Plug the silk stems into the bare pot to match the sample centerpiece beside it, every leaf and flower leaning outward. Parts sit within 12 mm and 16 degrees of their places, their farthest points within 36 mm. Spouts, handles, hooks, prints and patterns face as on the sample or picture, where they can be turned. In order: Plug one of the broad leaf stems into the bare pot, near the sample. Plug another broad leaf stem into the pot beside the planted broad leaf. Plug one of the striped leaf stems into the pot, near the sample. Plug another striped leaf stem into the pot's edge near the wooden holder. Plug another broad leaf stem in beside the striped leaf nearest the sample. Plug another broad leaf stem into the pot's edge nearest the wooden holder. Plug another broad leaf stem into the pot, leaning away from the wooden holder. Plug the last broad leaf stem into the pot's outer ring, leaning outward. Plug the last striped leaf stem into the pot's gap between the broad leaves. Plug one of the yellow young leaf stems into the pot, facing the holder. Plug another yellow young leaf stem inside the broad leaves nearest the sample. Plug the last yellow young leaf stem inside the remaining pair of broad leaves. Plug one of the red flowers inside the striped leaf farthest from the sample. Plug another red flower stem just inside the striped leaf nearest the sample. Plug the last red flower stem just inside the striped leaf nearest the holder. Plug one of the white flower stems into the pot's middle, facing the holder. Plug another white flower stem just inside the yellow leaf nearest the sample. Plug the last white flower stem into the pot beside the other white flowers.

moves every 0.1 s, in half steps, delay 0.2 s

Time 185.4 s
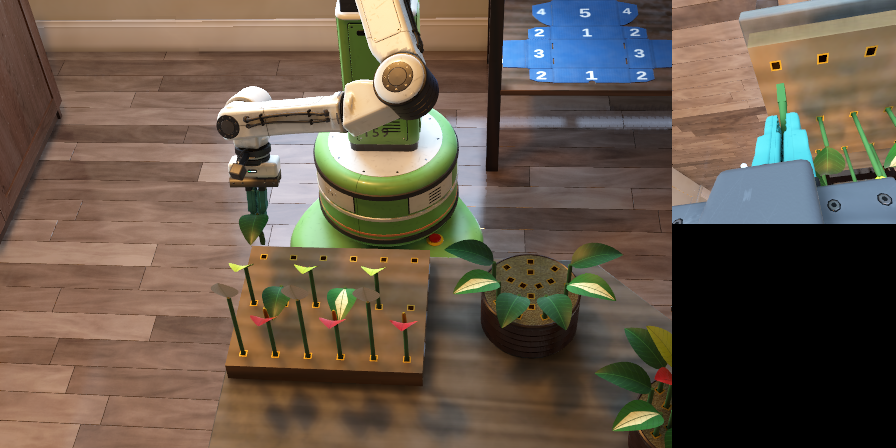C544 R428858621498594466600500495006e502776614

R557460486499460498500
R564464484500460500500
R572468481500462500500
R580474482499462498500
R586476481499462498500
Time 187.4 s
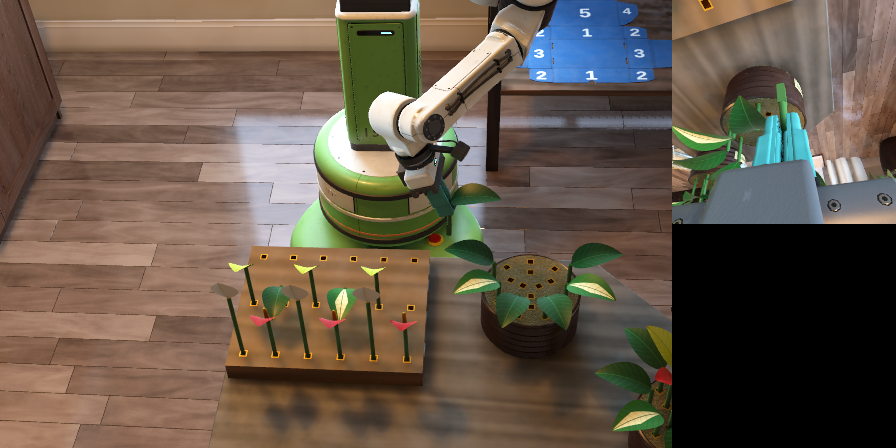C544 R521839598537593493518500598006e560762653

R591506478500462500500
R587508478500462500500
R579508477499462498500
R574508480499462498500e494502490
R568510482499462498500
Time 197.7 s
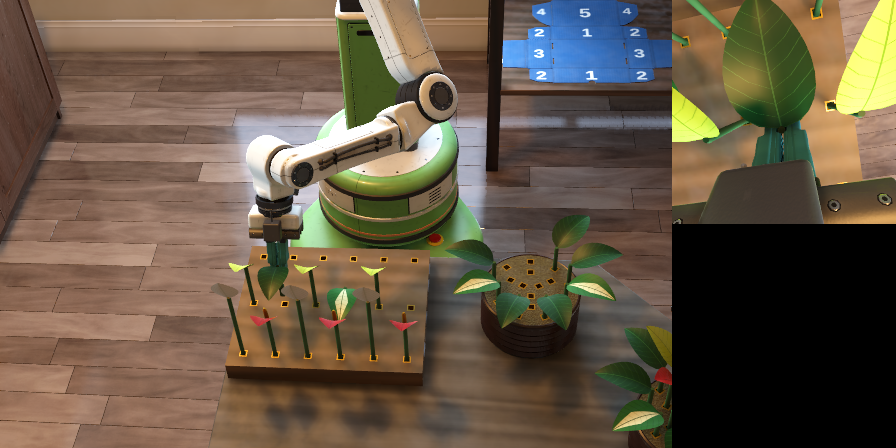C544 R437863589495594466401500513006e513812649

R527444507500538500500
R536452510500538500500
R544458512500538500500
R551462512500540500500
R557468511500540500500
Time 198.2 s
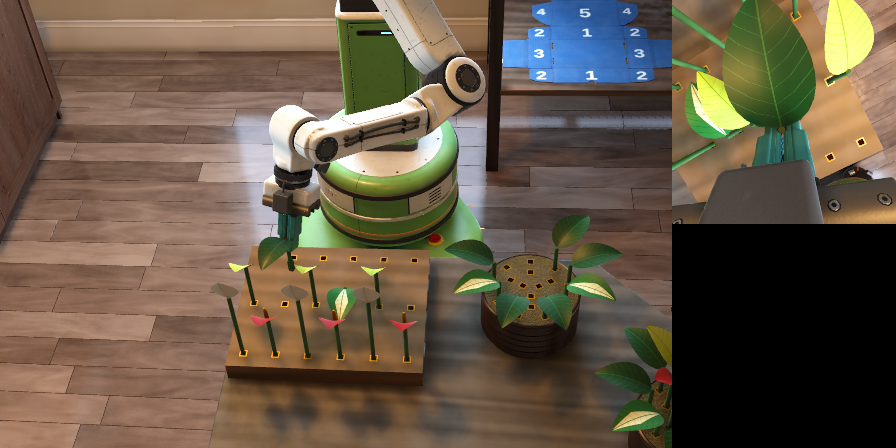C544 R445846591483594469412500547006e526803646

R562474511500538500500e566458527
R564478511500538500500
R569480511498538501500
R573486511500538500500
R577490509500538500500
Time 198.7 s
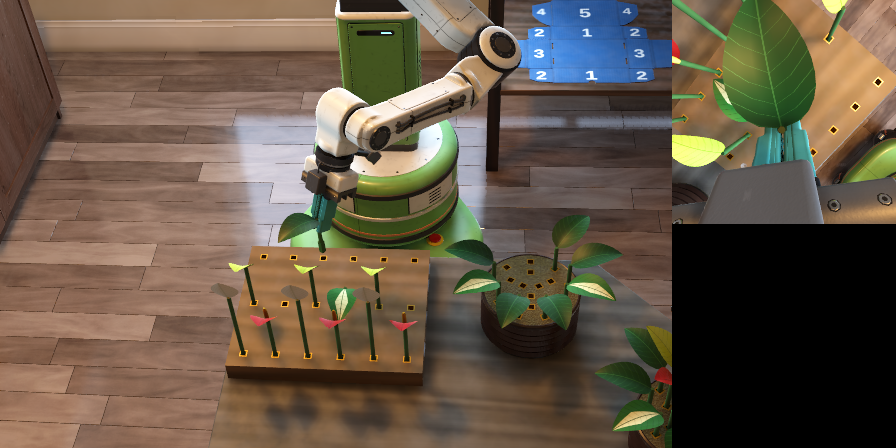C544 R459838593474593475431500573006e543792653

R578492511500540500500
R579494510501540502500
R581496509500540500500
R583498508500538500500
R585500507500538500500
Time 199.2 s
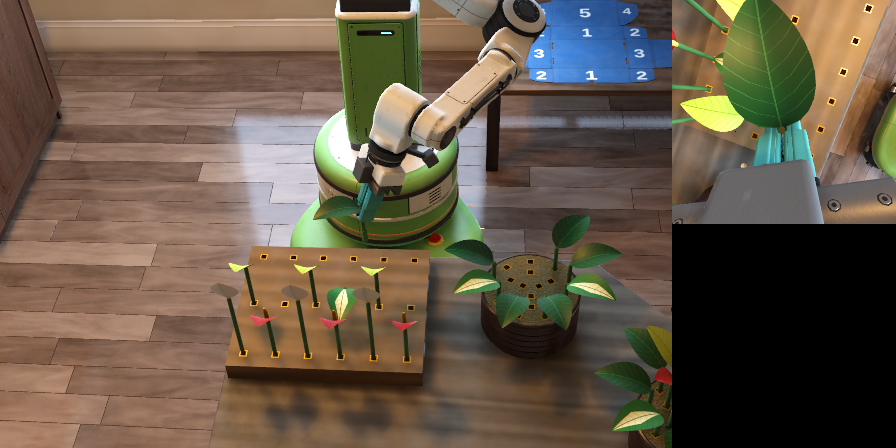C544 R482836596465593487465500594006e556784664

R585502507500540500500
R584504505500540500500e518476515
R581506504500540500500e513476506
R581508500500538500500e510480501
R578508499500538500500e506482494
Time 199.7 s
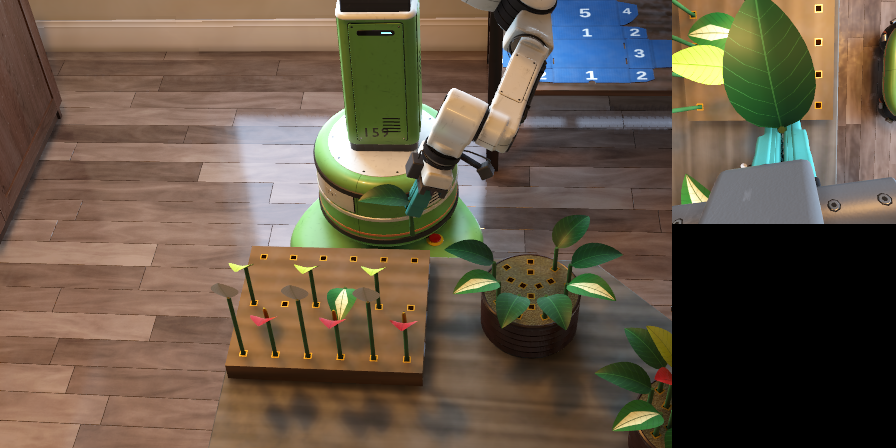C544 R504836598463593500500500600006e562778672

R577508497500540500500e505482488
R573510495500540500500e501482481
R569512492500540500500e498484476
R566512490500540500500e495484468
R562514487500538500500e492486463
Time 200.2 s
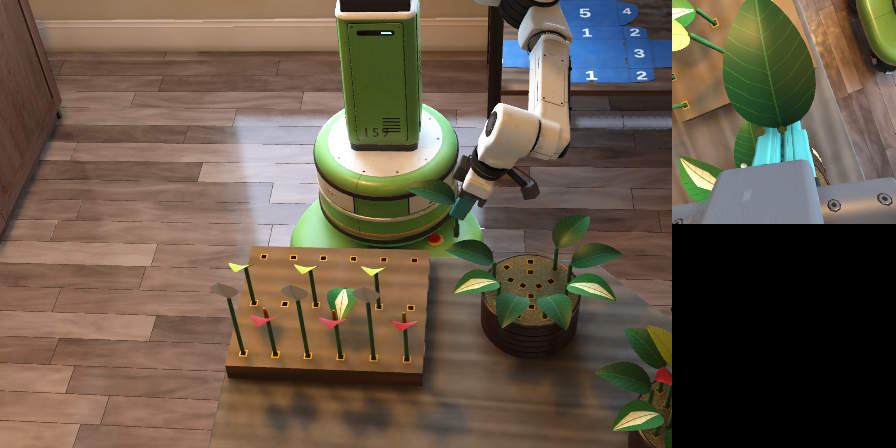C544 R523838597464592512532500595006e563773669

R556516484500538500500
R551514480499540498500
R544516480499540498500
R537516481500538500500
R528518484500538500500
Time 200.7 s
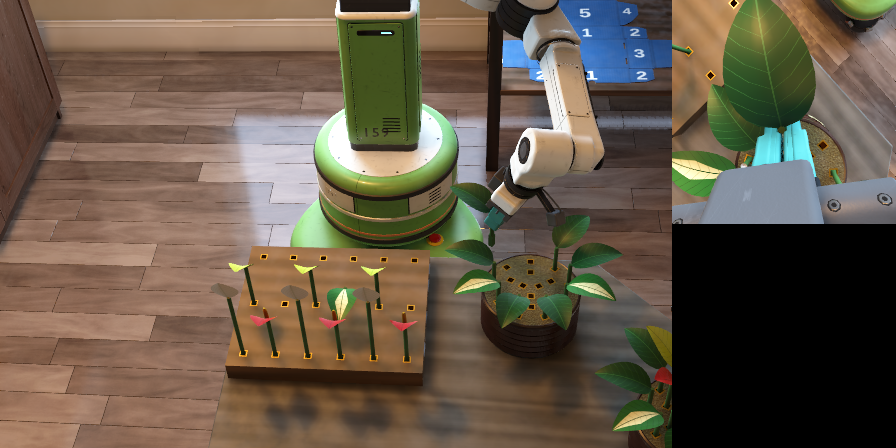C544 R540843593471592526567500575006e561769659

R520520486500536500500
R512522493500522500500
R503520498500508500500
R501512502
R500504500
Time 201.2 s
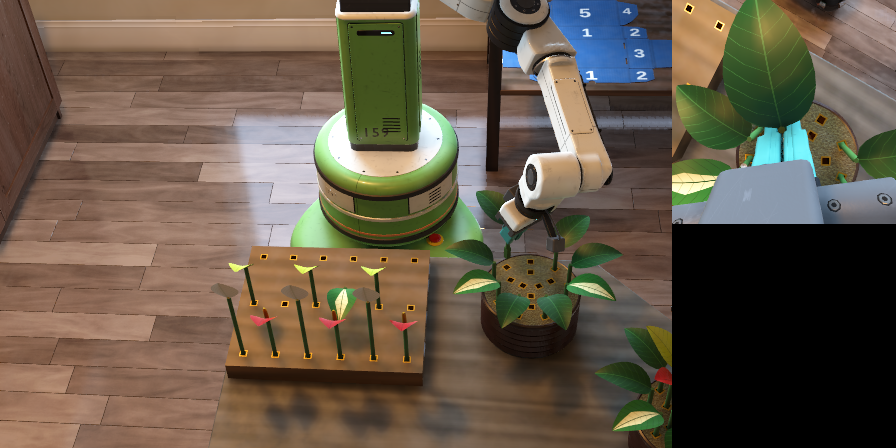C544 R546848589478592533584500554006e555769649

hold
hold
R498514501
R498526501499500498500
R498528501
R499522498e493504492
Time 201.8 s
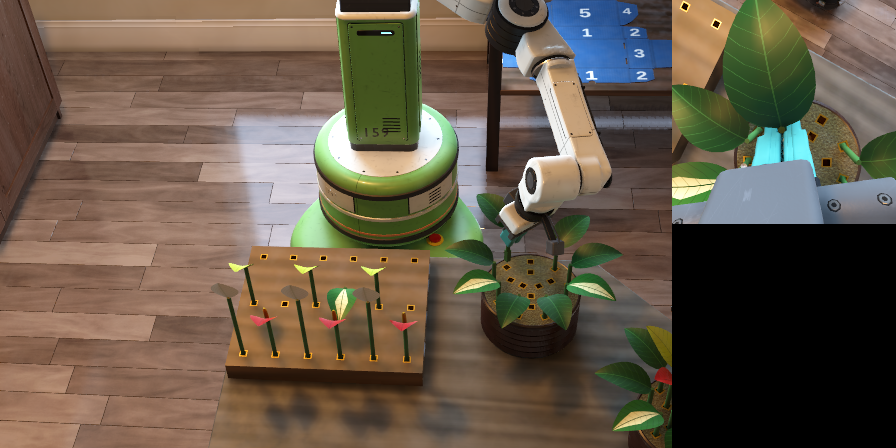C544 R546850589479592533585500553006e554771648

R500524500
R500528500
R500532500500496500500
R500534500500490500500
R500528500497484499500
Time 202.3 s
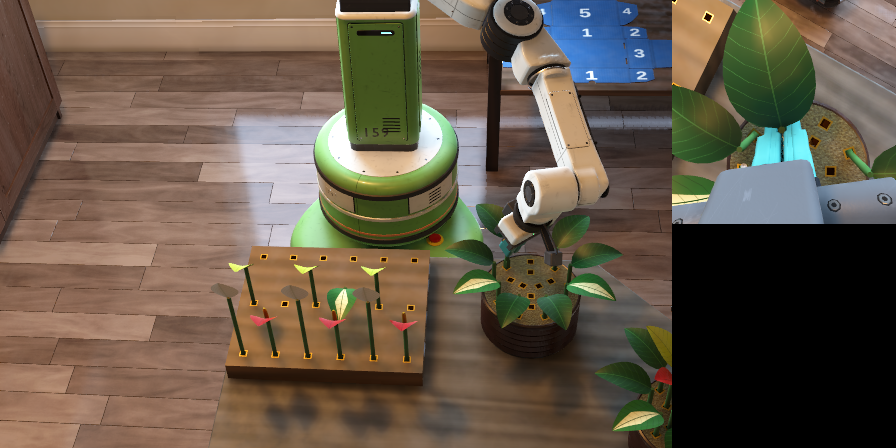C544 R546856589479592533585500553006e552773647

R499524503497480499500
R499518503499478498500
R499514503499482498500
R499514503500488500500
hold
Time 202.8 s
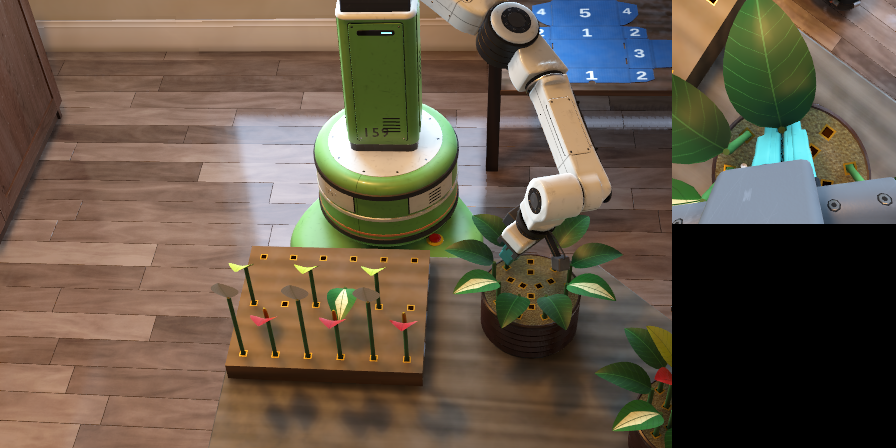C544 R546862589475592530576500565007e550777647

hold
R498508501497516499500
R498502501499528498510
R499502498499522498509
R500502500
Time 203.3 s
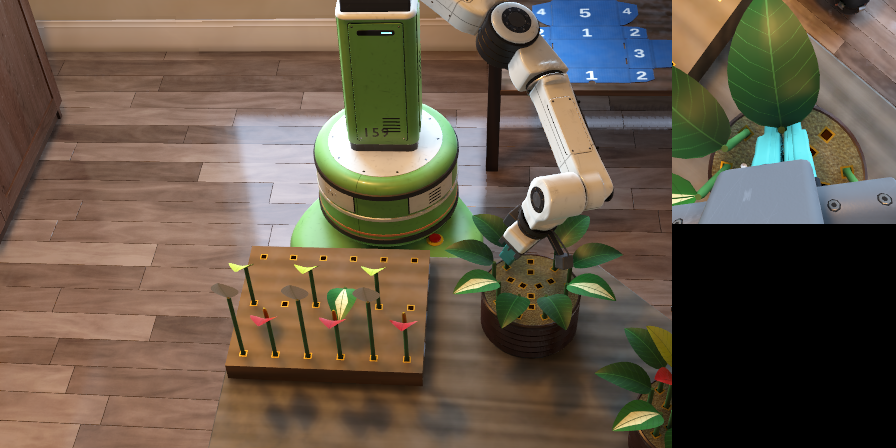C544 R546862589474592530575500566007e551777648

hold
hold
hold
R500498500500502500500
R501490497500506500500
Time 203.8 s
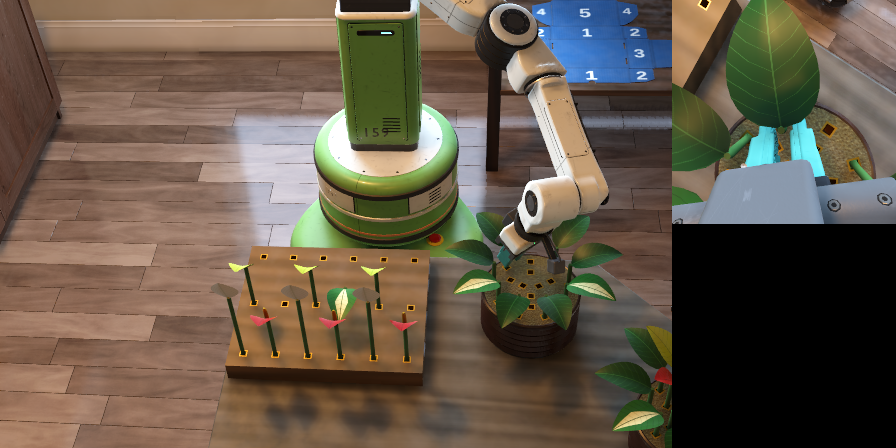C544 R546863589477592532581500558016e550777646

R503480494500510500500
R506470490500508500500
R509462488
R510454485e506470490
R507450484500502500506e507466492
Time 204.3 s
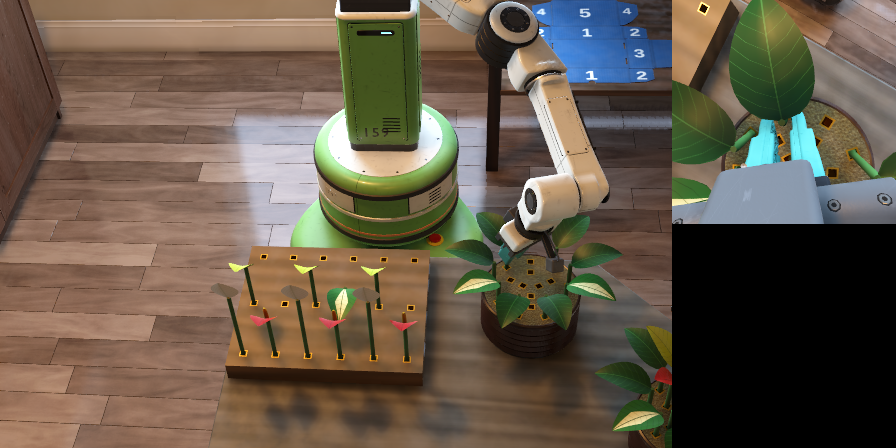C544 R547859588479592533584500554016e550775645

R490454487496504498500
R471462494493508495500
R450470501487514494500
R434478506484518493500
R419486507482520492500e518490520
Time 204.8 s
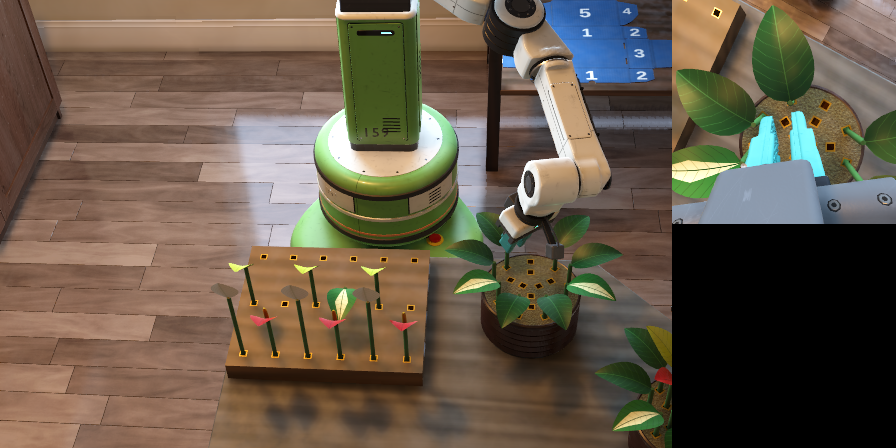C544 R545847585482593531586500551016e553767645

R409492511482522492500e513490515
R401500513479524491500e507500512
R395506514477524492500e500504504
R391514512475526493500e495506496
R393520511474528494500
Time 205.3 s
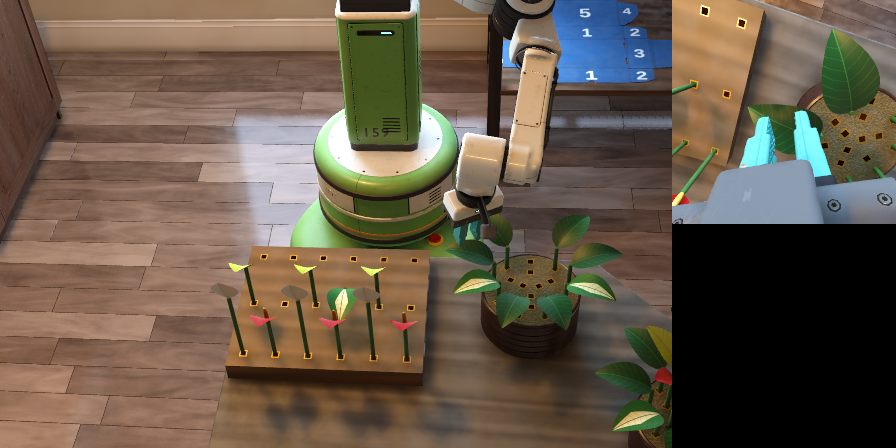C544 R524844587494598517594500533022e558765651

R393526511475526496500
R394530508474526499500
R397536506474526499500
R401540504477524500500
R409544502479520500500
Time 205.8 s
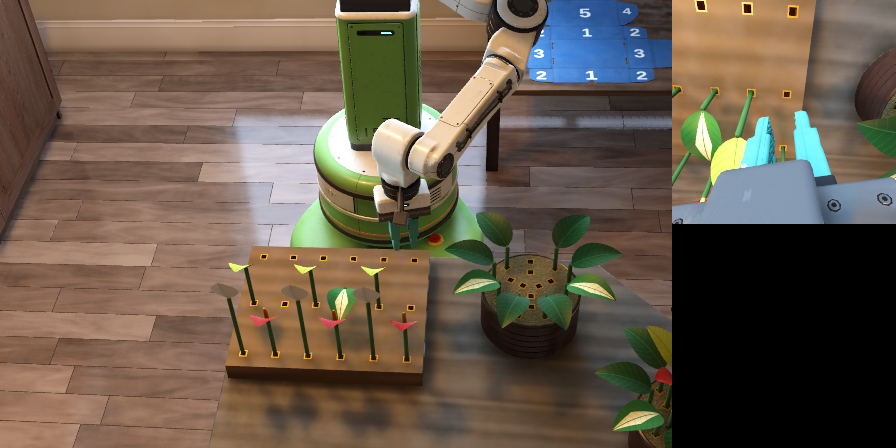C544 R495850590500600493600500509022e554770648

R418546499482518501500
R434550494484516500500
R450552490487512501500
R472552488
R490550487498502501500
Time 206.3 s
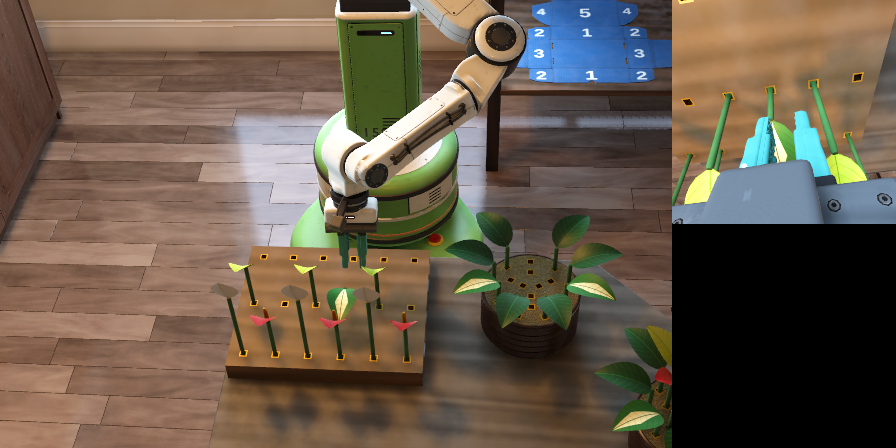C544 R472862590498597475600500490022e543780641

R499542487
R498534489
R499526494
R500518496
hold
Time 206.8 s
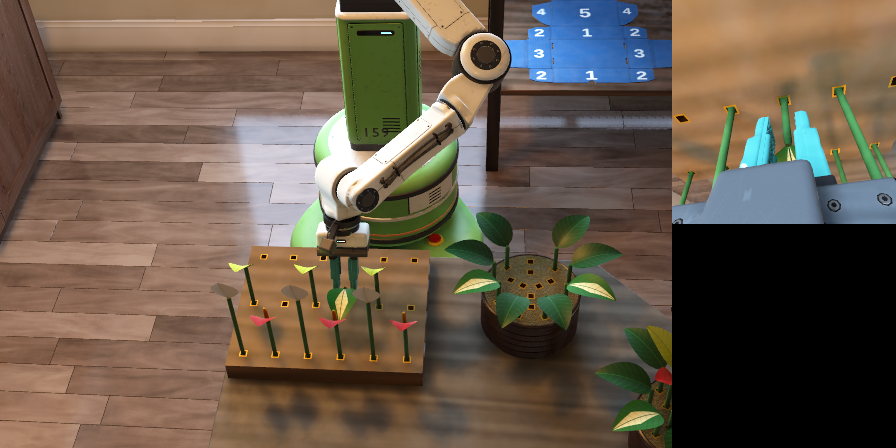C544 R468875586496596472599500488022e537786640

R500502500
hold
hold
R500498500500500500478
hold
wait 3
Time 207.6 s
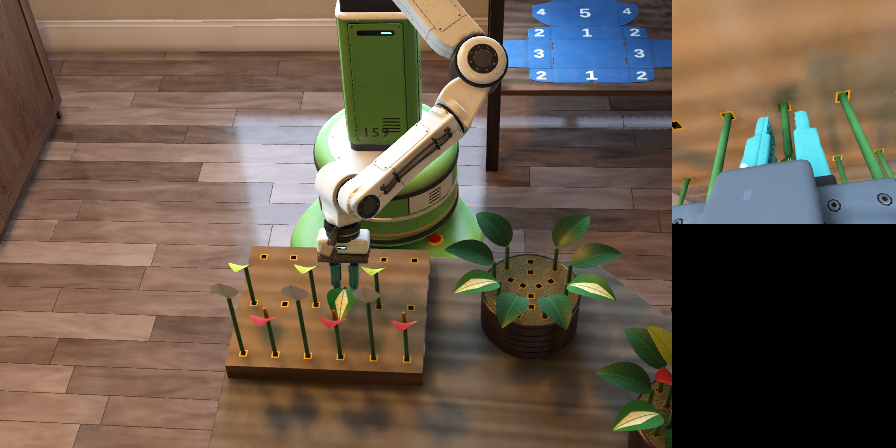C544 R468877586496596472599500488022e537787640

hold
hold
hold
R500498500
R500488500
R500476500
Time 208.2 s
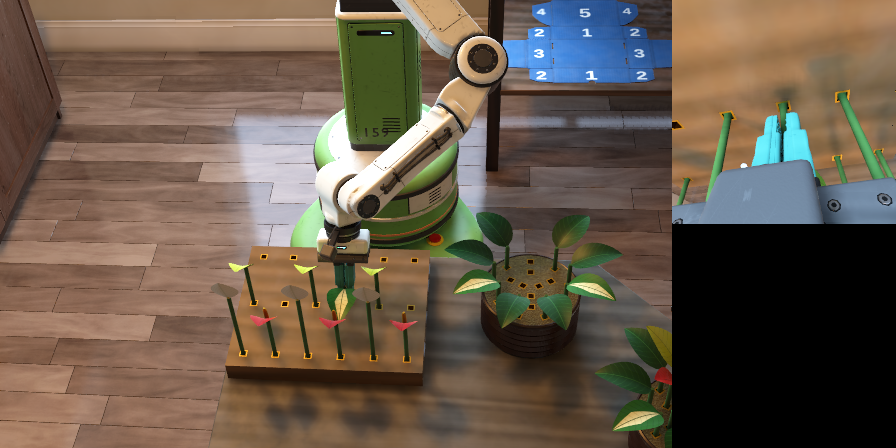C544 R468877586497596472599500488006e537787640

R500462500
R500452500
R499440498
R499432498500498500500
R498430497500486500500
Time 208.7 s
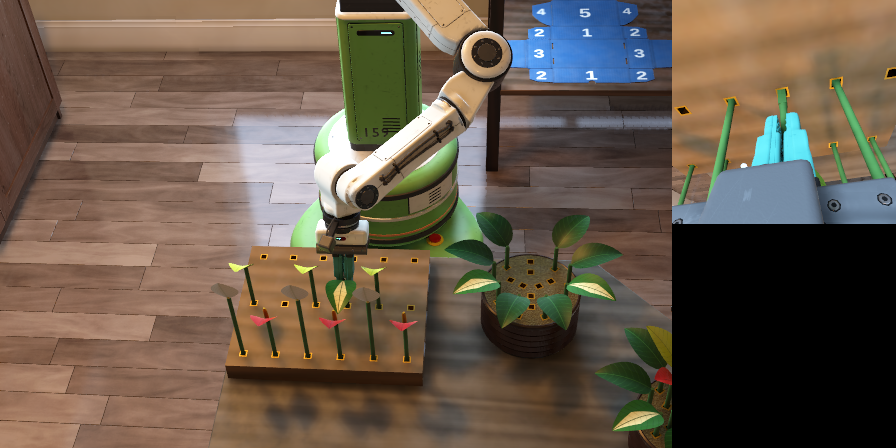C544 R468870586496596472599500487006e539783639

R496432498500474500500
R499436498500468500500
R505442501500464500500
R513448502500462500500
R518452503499460498500
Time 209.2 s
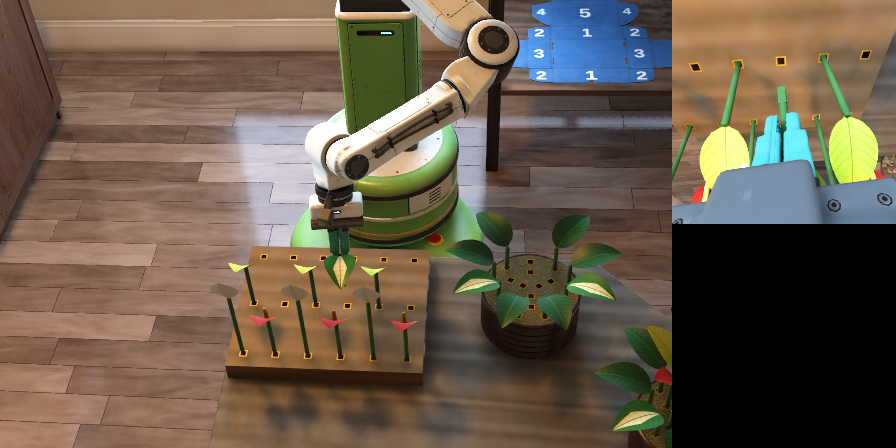C544 R468852585501596472600500504006e541777636

R525456504499460498500
R528460505500462500500
R534466503500462500500
R537470504500462500500
R541472504499462498500
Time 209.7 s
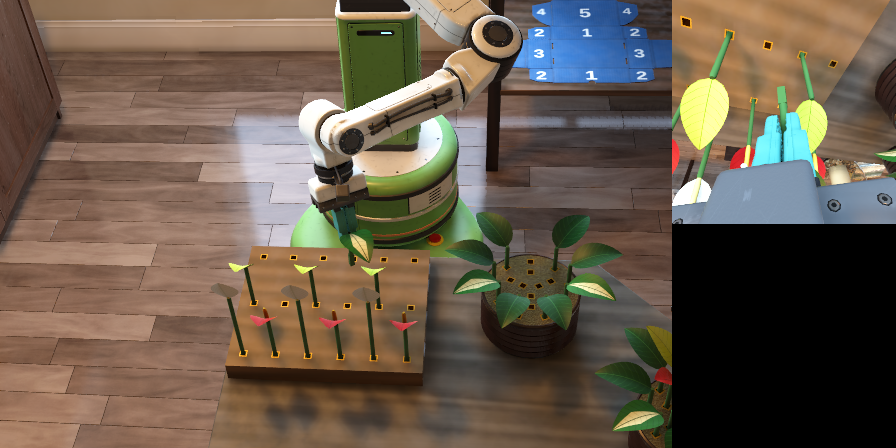C544 R472840586510596473593500536006e542775636

R546476504499462498500
R547480501500462500500
R549482502500460500500
R552484502499460498500
R552488502499462498500
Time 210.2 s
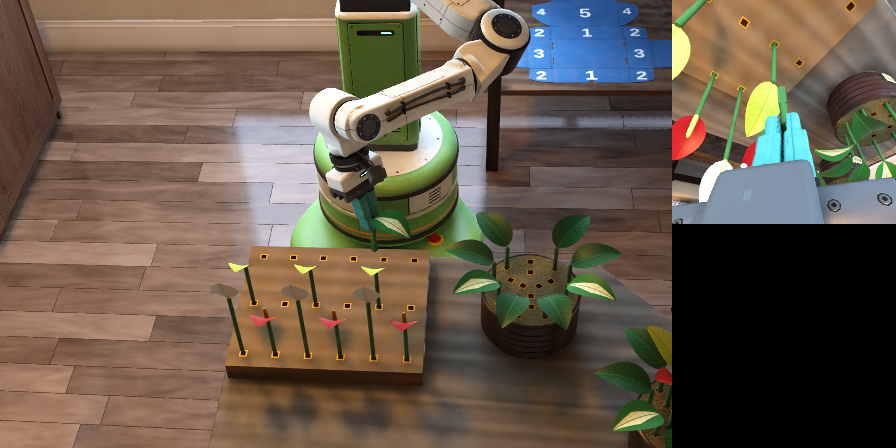C544 R484832587520596479573500569006e545774640

R556490500500462500500e519482512
R556490500500462500500e522472510
R557492499500462500500e520474511
R557496499500462500500e519470510
R557498499499462498500e519478512
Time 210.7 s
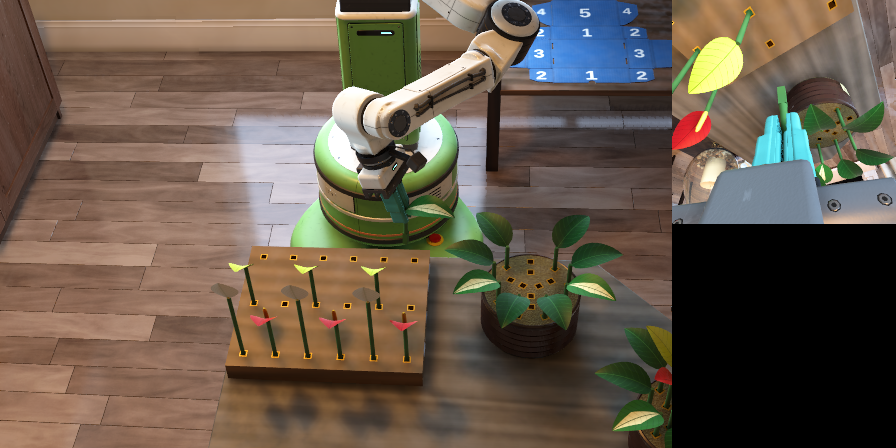C544 R499829587527595487543500590006e550771644

R558498501499462498500e514494517
R558500501500462500500e513492515
R557500499500462500500e515476510
R557502499502462499500e515478510
R557502499502462499500
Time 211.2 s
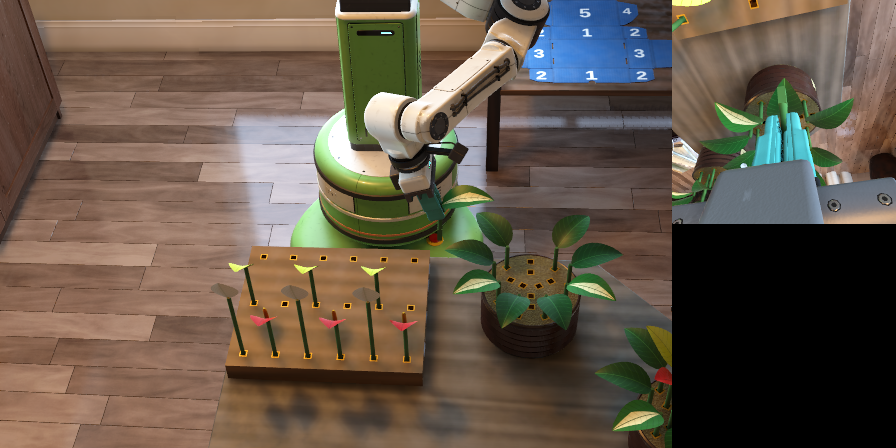C544 R515829587530595497509500600006e555767648

R556506500500462500500
R554506501499462498500
R552508502499462498500
R552510502500462500500
R550512503500462500500
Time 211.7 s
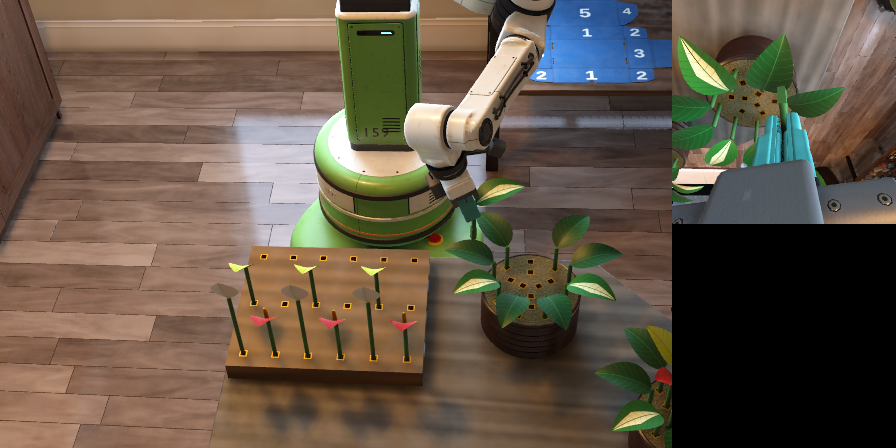C544 R530830587530595508473500596006e558766651

R548512503499462498500
R544514505501462497500
R542514506502462499500
R540516505500462500500
R536518507500462500500e499506503
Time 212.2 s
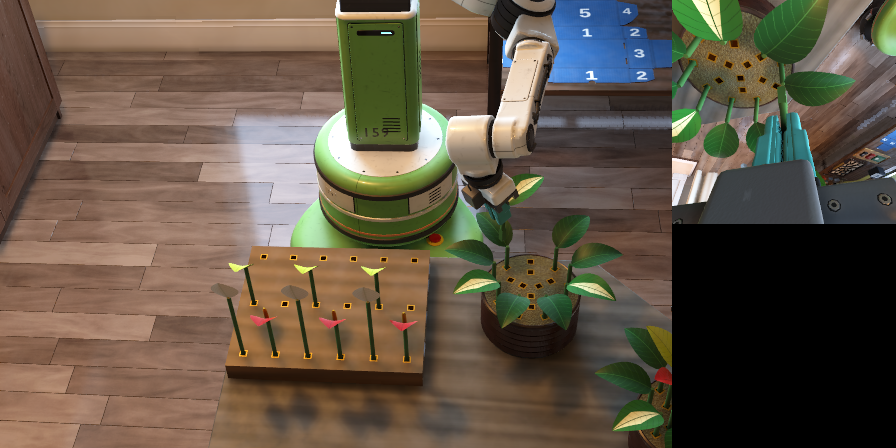C544 R543833587525595518441500581006e558769653

R532520507500462500500
R529520506499462498500
R526522508500462500500
R521524509500462500500
R517524509500462500500
